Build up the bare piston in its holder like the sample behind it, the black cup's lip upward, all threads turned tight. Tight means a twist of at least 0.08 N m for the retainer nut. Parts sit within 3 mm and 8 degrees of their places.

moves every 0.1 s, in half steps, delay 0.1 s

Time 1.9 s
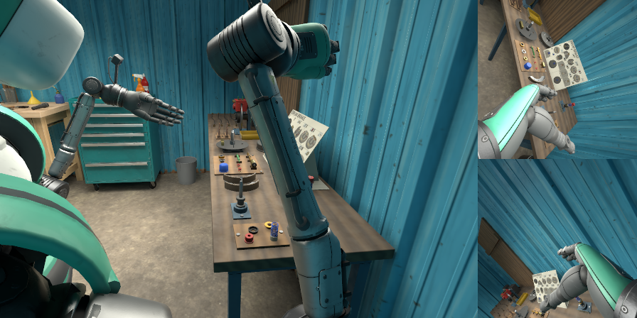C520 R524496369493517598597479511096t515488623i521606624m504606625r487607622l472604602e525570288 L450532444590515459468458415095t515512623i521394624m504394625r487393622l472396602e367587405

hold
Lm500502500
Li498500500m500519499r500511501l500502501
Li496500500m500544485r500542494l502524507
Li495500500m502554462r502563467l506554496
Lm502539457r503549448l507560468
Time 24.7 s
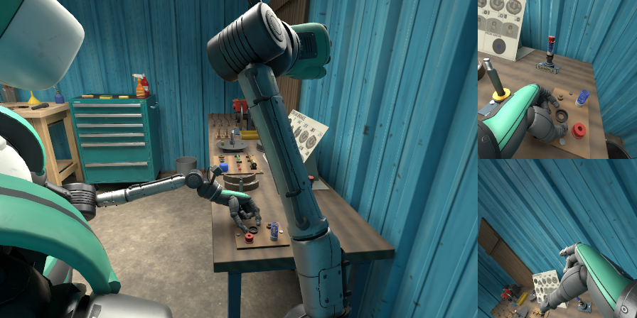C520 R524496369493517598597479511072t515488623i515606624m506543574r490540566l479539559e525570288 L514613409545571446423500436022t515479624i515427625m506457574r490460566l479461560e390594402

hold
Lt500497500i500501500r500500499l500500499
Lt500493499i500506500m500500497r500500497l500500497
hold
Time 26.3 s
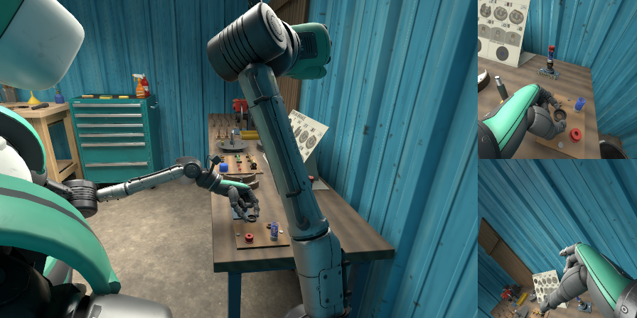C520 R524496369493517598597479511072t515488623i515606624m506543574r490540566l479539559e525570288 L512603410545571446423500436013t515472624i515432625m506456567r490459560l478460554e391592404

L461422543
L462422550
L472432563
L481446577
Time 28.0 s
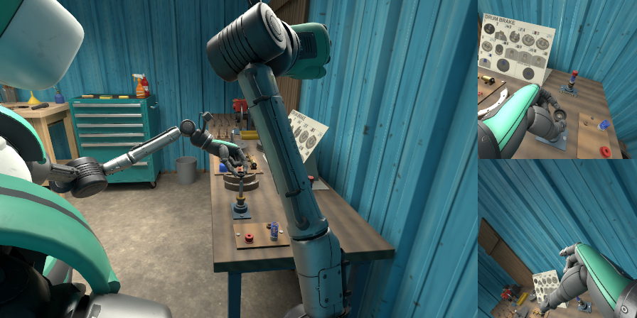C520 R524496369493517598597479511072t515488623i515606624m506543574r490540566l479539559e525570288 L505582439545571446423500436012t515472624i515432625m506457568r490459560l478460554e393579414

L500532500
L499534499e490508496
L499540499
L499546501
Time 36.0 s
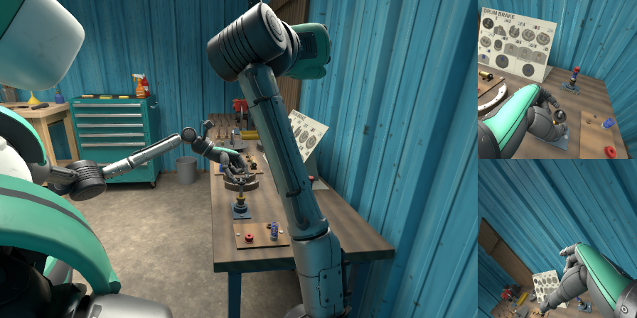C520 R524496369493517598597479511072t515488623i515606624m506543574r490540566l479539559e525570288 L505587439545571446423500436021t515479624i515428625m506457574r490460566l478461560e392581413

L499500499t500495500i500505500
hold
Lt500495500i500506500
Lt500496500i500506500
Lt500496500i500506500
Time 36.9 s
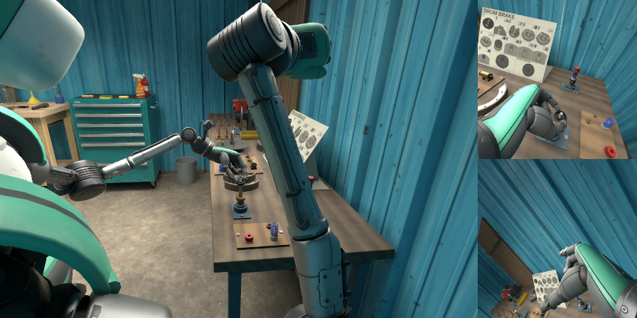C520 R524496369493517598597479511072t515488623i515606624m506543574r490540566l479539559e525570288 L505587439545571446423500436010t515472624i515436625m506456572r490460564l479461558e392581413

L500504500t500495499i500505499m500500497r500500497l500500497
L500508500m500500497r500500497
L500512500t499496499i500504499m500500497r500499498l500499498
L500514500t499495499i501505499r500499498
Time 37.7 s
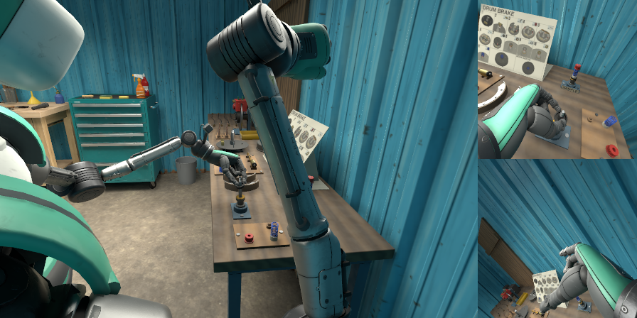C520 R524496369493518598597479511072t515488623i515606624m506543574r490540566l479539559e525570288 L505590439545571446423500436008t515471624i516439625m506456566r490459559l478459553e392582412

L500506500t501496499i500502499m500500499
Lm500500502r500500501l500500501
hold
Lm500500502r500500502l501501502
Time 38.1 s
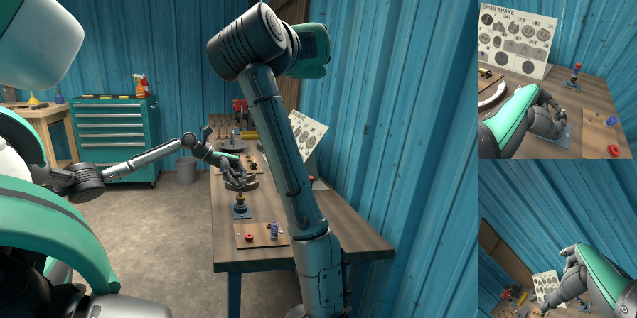C520 R524496369493517598597479511072t515488623i515606624m506543574r490540566l479539559e525570288 L505592439545571446423500436008t515471624i515438625m506456566r490458559l478459553e391582412

hold
hold
L499512499
L499524499
L500528500
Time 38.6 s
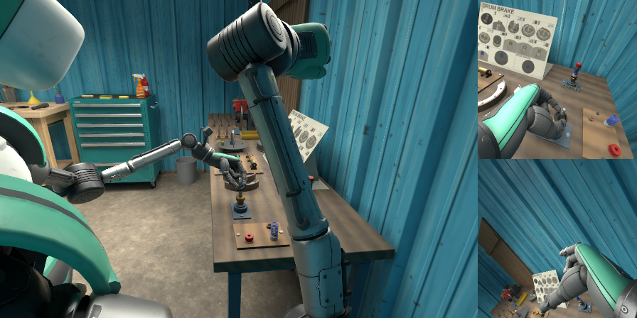C520 R524496369493517598597479511072t515488623i515606624m506543574r490540566l479539559e525570288 L505594439545571446423500436008t515471624i515438625m506456567r490458560l479460555e391583412

L500522500
L499520499
L499516499
L500512500
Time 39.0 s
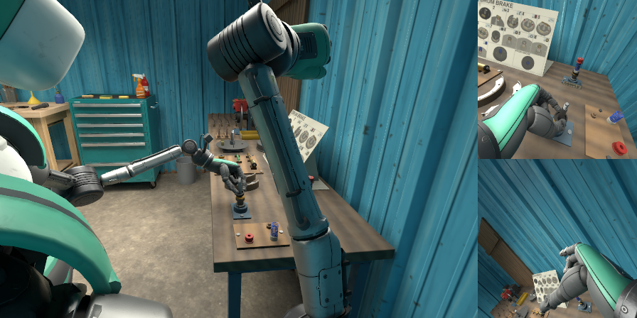C520 R524496369493517598597479511072t515488623i515606624m506543574r490540566l479539559e525570288 L505598439545571446423500436008t515471624i515438625m506456567r490458560l479460555e391584411

L500510500
hold
hold
hold
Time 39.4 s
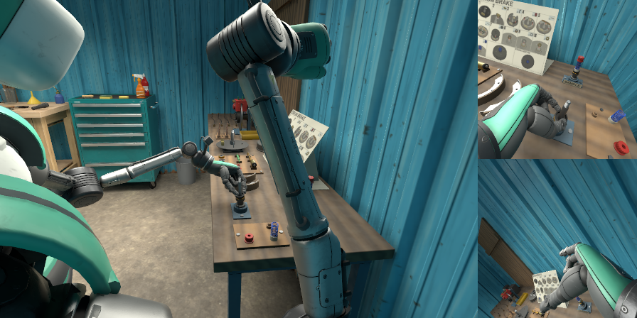C520 R524496369493517598597479511072t515488623i515606624m506543574r490540566l479539559e525570288 L505600439545571446423500436008t517470624i515437625m506456567r490458560l479460555e391585410

L500500500t500498500i500502500
L499498501t499500500i500501500
L499496501t500501500i500499500
L496492504t500502500i500498500
L489474512501498499500t500503500i500498500
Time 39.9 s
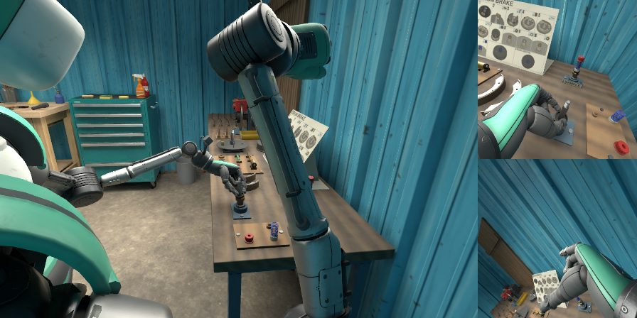C520 R524496369493517598597479511072t515488623i515606624m506543574r490540566l479539559e525570288 L505600439545571446423500436009t517471624i515437625m506456567r490458560l479460555e391585410

L487452518501496499500t500504500i500497500
L500434503499490499500t499508500i500492500m500500502r500500502l500500502
L518424481499486499500i500492500l500501502
L537420463497482497500t499505500m500500502l500501503
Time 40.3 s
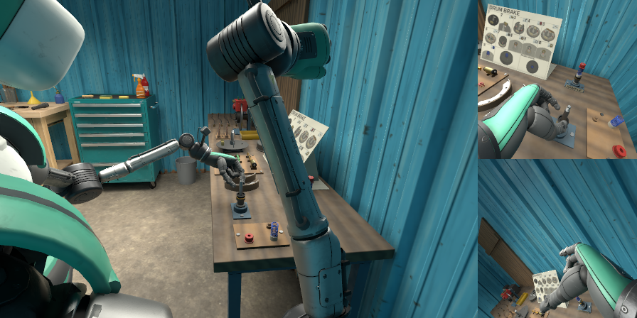C520 R524496369493517598597479511072t515488623i515606624m506543574r490540566l479539559e525570288 L503591441548570447426500433017t516476624i515432625m506456568r490458561l479460555e390582412

L549422447497482497500m500501505r499500502
L552442431497478497500l500500502
L549468420498476496500i500499500r500500502l500500502
L535512418498474496500
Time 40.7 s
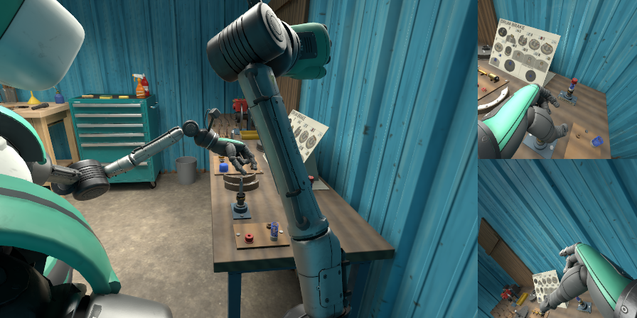C520 R524496369493517598597479511072t515488623i515606624m506543574r490540566l479539559e525570288 L513576431556569454436500423023t516481624i515426625m506457573r490458563l479461558e396581413

L522552420497474497500m500500501r500501501
L511578426497476497500r500501501e490552458
L504584433498480496500
L500582441498482496500r500501501
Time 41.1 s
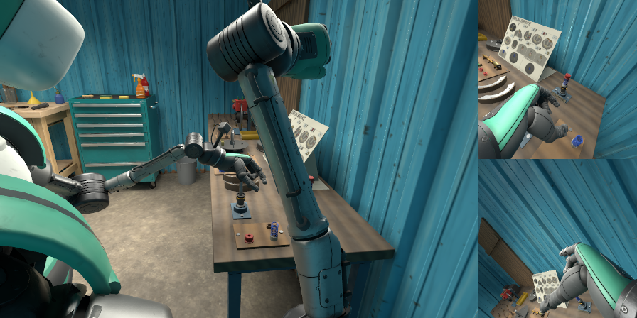C520 R524496369493517598597479511072t515488623i515606624m506543574r490540566l479539559e525570288 L519584415565566464451500413024t516481624i515426625m506457574r490459565l478461560e397589406

L501574446497486497500
L500554462499490499500
L500534476500492500500
L500514489
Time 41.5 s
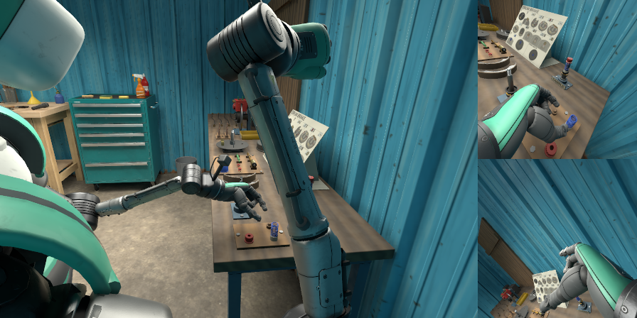C520 R524496369493517598597479511072t515488623i515606624m506543574r490540566l479539559e525570288 L519599404571564470461500408024t515481624i515426625m506457574r490460566l478461560e395598396

hold
L500500500
hold
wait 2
L510512495i500501500
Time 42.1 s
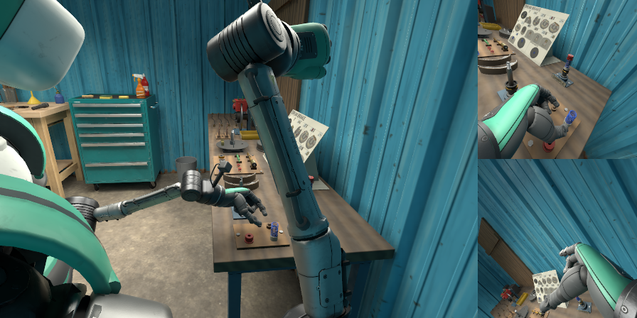C520 R524496369493517598597479511072t515488623i515606624m506543574r490540566l479539559e525570288 L520601403571564472463500407024t515481624i515426625m506457574r490460566l478461560e395600394

L519524491t500495500i500504500m500500499r500500499l501500499
L525528488t500498500i500502500m500499500r500499500l501500500
L526528489i500501500
L524526489t500495499i500506499m500500499r500500499l500500499
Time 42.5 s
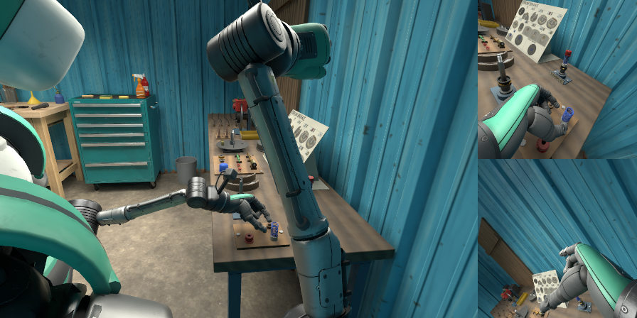C520 R524496369493517598597479511072t515488623i515606624m506543574r490540566l479539559e525570288 L524606401571564471462500407020t516478624i515428625m506456574r490460566l479461559e397601392

L518524492t500499500i500501500m499500500r500501500l499500500e513500495
L514518494t500495499i500505499m500500499r500500499l500500499
L510514495t499502501i499498501m500500501r500500501l500500501
L506506497
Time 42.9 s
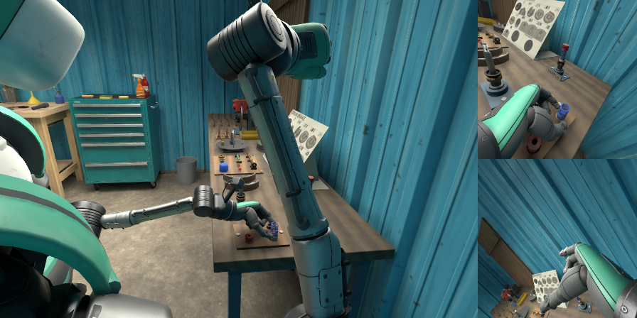C520 R524496369493517598597479511072t515488623i515606624m506543574r490540566l479539559e525570288 L528610399571564471463500407015t516475624i516432625m506456573r490460565l478461559e400601390

hold
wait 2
Lt500493500i500507500
Lt500488500
Lt500494500i500508500
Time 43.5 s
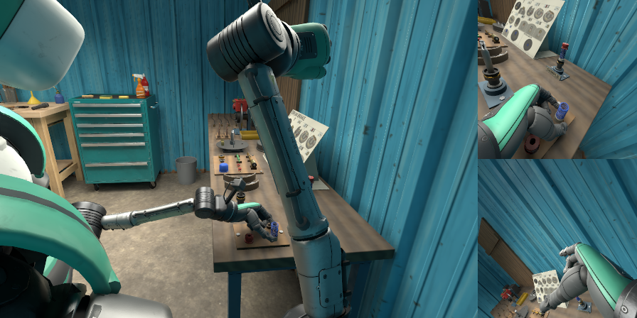C520 R524496369493517598597479511072t515488623i515606624m506543574r490540566l479539559e525570288 L528611399571564472463500407017t515476625i515430626m506457574r490460566l478461560e401601390

Lt500495499i501507499
Lt500495498i501508498l501500499
Lt501487496i502513496m500500497r500500497l501500498
Lt502480493i503519493l501500497
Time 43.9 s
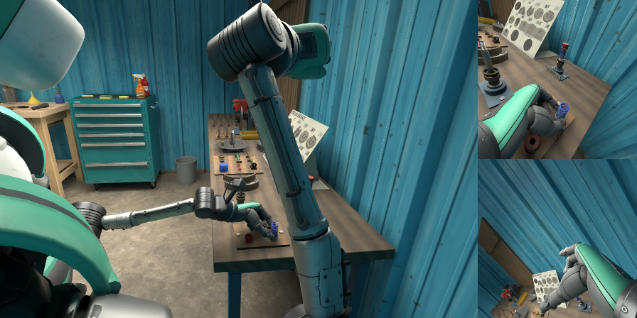C520 R524496369493517598597479511072t515488623i515606624m506543574r490540566l479539559e525570288 L528611399571564472463500407006t515469624i515438626m506456574r490460566l479461560e401601390

Lt502480493i503520492m500500497r500500497
Lm500500497r500500497l501500497
Lm500500497r500500497
L500488500t503480493i503519493m500500497r500500497l500500498
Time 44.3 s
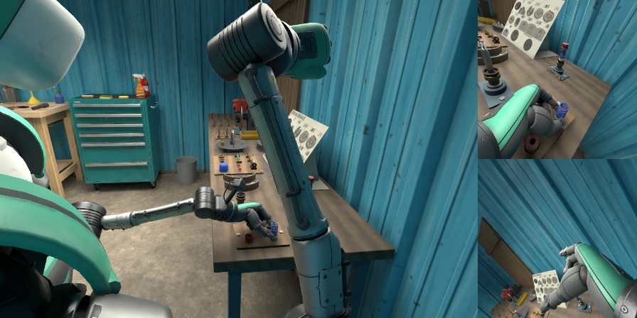C520 R524496369493517598597479511072t515488623i515606624m506543574r490540566l479539559e525570288 L528611399571564472463500407004t515468624i515439625m506456570r490460562l479461556e401601390

L500466500m500500497r500500497l500500498
L496450507
L488446522m500500497r500499498l500499498
L476442541
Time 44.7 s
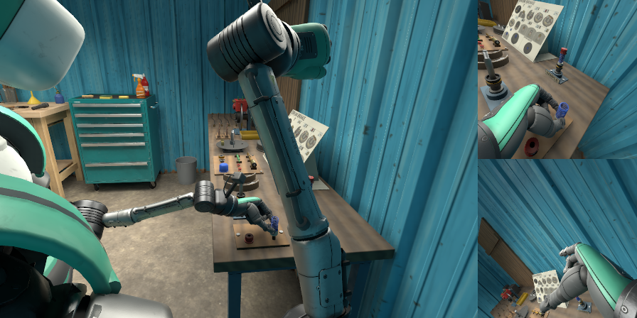C520 R524496369493517598597479511072t515488623i515606624m506543574r490540566l479539559e525570288 L528605400571564472463500407004t515467624i515439625m507456567r491460559l479461554e402600391

L466434558m500500497r499499498e478472545
L459432571
L455434578m500499498r500499499l500499499
L453440581
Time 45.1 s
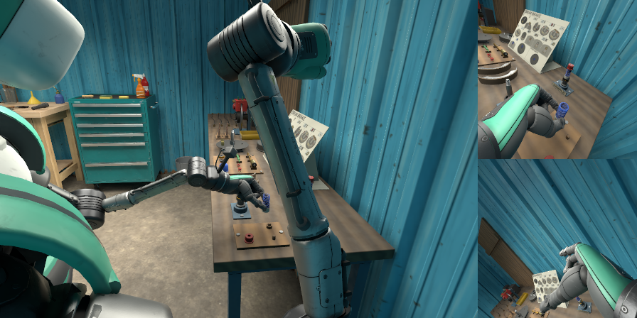C520 R524496369493517598597479511072t515488623i515606624m506543574r490540566l479539559e525570288 L521592411571564472463500407004t515467624i515439625m507456564r490459557l479460552e398595399

L451444583
L451454583r499498499l500499499
L454462580
L462472565e469472525
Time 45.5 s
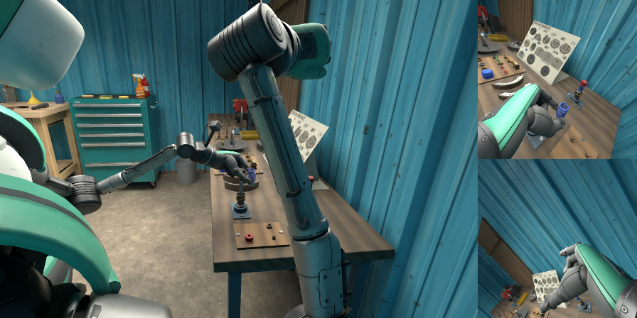C520 R524496369493517598597479511072t515488623i515606624m506543574r490540566l479539559e525570288 L511580428571565472463500407005t515467624i515439625m507455563r490458556l478459551e391589407

L474482544
L485490525
hold
hold
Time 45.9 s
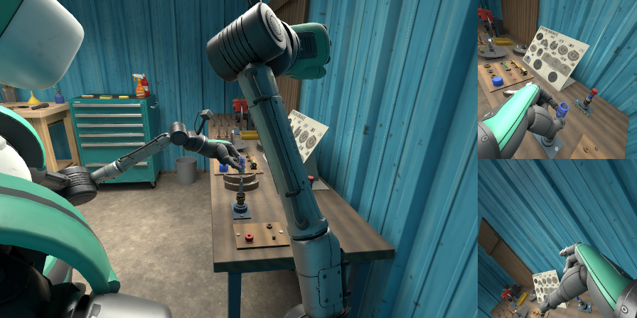C520 R524496369493517598597479511072t515488623i515606624m506543574r490540566l479539559e525570288 L505576439571564471462500407005t515467624i515439625m507455562r490457556l478458551e386584411

L500500500
hold
hold
L499512499
L500524497
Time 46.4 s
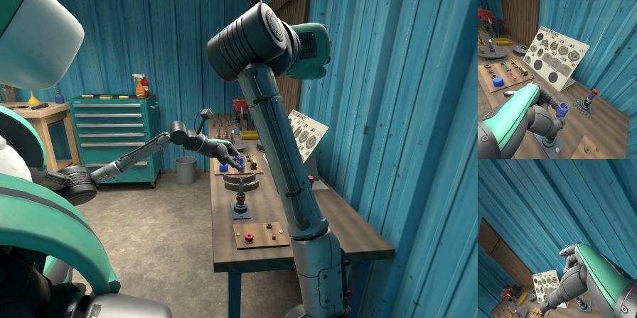C520 R524496369493517598597479511072t515488623i515606624m506543574r490540566l479539559e525570288 L504576439571564472463500407005t515467624i515439625m507455562r490457556l478458551e386584411

L500532497
L500532497
L499536499
L500538500
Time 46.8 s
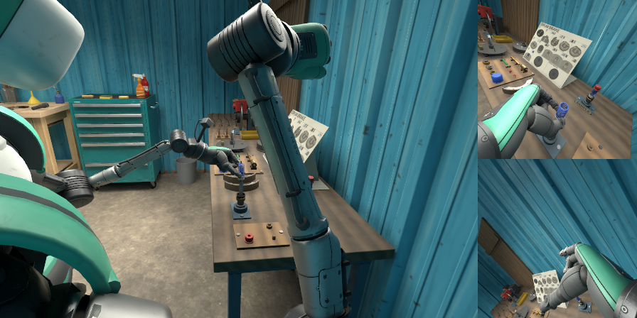C520 R524496369493517598597479511072t515488623i515606624m506543574r490540566l479539559e525570288 L505583438571564471463500407005t515467624i515439625m507455562r490457556l478458551e385586409

L500540500
L499542499
L499544499
L500542500
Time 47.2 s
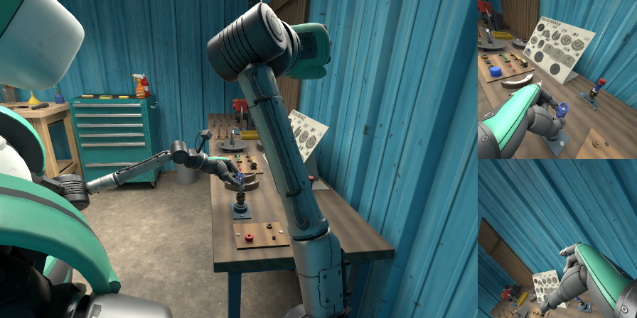C520 R524496369493517598597479511072t515488623i515606624m506543574r490540566l479539559e525570288 L504592439571564471463500407005t515467624i515439625m507455562r490457556l478458551e383589407

L499534499
L499526499
L499524499
L500528500
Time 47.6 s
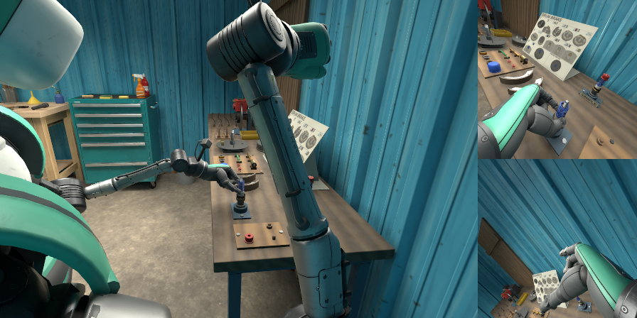C520 R524496369493517598597479511072t515488623i515606624m506543574r490540566l479539559e525570288 L504598439572564472462501407005t516467624i515439625m507455562r490457556l478458551e382591405

hold
L500516500500500503500
L500508500
L500498500
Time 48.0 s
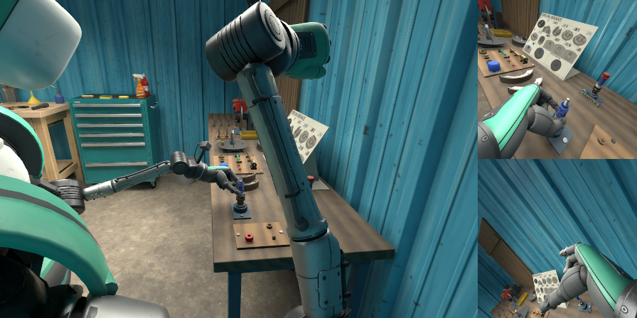C520 R524496369493517598597479511072t515488623i515606624m506543574r490540566l479539559e525570288 L504599438572564472462502407005t517467624i515439625m507455562r490457556l478458551e381591404

hold
hold
L500500500
hold
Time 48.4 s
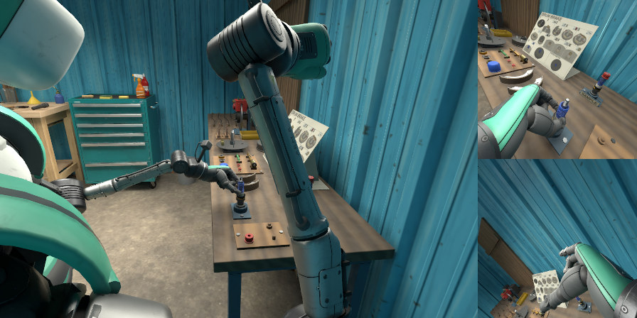C520 R524496369493517598597479511072t515488623i515606624m506543574r490540566l479539559e525570288 L504598438571564472462501407005t516467624i515439625m507455562r490457556l478458551e382591404

Lt501482494i503515495
Lt501487496i502510497m500501503
Lt500504502i500490502m499502524r500501501l500500501
Lt499525503i503472502m497480552r500501502l501502502
Lt498539500i504465500m497447555r500501505l501502505
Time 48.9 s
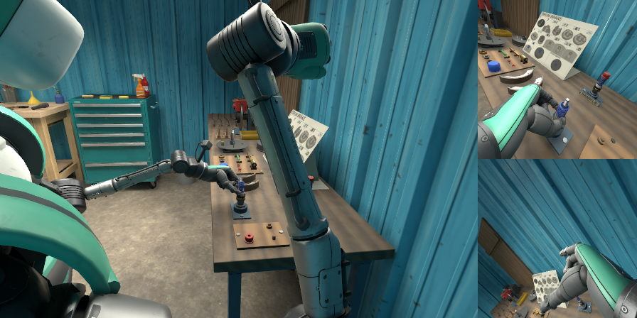C520 R524496369493517598597479511072t515488623i515606624m506543574r490540566l479539559e525570288 L504598438571564472462501407005t516468624i516437626m507458570r490457556l478458551e382591404

Lt500535498i505470497m501439534r500502506
Li505483497r500501504l500501503
Lt500510497i504492498m502483499l500500502
Li502497499m501495499r500500502
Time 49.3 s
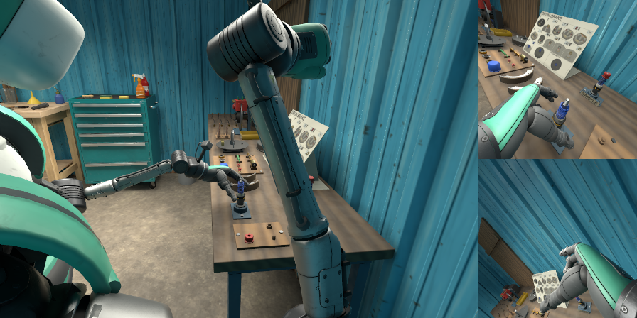C520 R524496369493517598597479511072t515488623i515606624m506543574r490540566l479539559e525570288 L505599439571565472462501407094t515508624i521398625m506399626r490460562l478460556e382591404

Lt500503499m500498500l501500502
Lr500500502
Lr500500502l500500502
hold
Ll500500501
R501510501t500505501i500496501 L493490502t500490502i501503500m500505500
